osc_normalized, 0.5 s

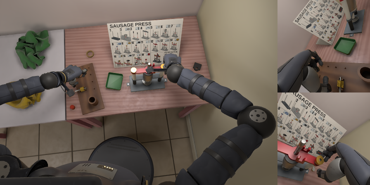R 596 -199 980, 0 0 -100, 100 8 0, 30, tips 15 25 124, 23 72 126, 6 68 125, -10 40 66, -22 39 60. L 499 237 893, 0 0 -100, -88 48 0, 21, tips 17 -22 107, 17 -71 108, 7 -44 74, -10 -40 66, -22 -39 59. Base. Camera 208 -124 1869, 26 4 -96, 15 -99 0

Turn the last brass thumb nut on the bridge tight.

[0.020, 0.039, -0.003, 0.000, 0.000, 0.000, 0.39, 0.000, 0.000, 0.000, 0.002, 0.010, -0.002, 0.001, 0.007, 0.000, 0.000, 0.000, 0.000, 0.000, 0.000, 0.000, -0.004, 0.008, 0.001, 0.000, 0.000, 0.000, 0.58, 0.000, 0.000, 0.000, 0.000, 0.000, 0.000, 0.000, 0.000, 0.000, 0.000, 0.000, 0.000, 0.000, 0.000, 0.000, 0.000, 0.000, 0.000]
